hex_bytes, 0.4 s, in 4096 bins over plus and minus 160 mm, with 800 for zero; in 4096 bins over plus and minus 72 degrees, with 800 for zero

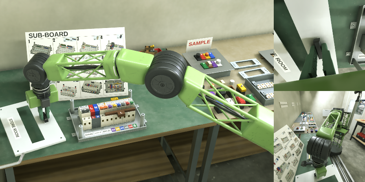R -304 1111 1233, 0 100 1, 88 0 47, 13. Base. Camera 1165, 3 61 79, 100 -5 0

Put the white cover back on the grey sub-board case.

800A564717FF8045AEFFF800800800
